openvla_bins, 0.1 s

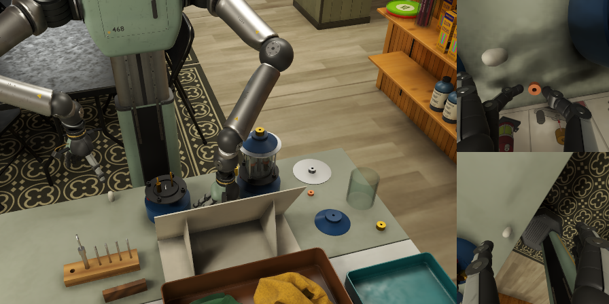R -477 59 1579, 3 78 63, -78 -38 50, 126, tips 0 -78 144, 23 77 145, 0 76 145, -23 76 145. L -12 204 1538, -2 78 62, 100 7 -5, 31, tips 0 25 145, 23 -99 132, 0 -24 147, -23 -97 134. Base. Camera 1146, -2 -78 -63

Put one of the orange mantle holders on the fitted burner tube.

128 128 128 128 128 128 255 128 128 128 128 128 128 128 128 128 128 128 128 128 128 128 128 128 128 47 128 125 128 128 129 129 128 130 128 128 128 128 128 128 128
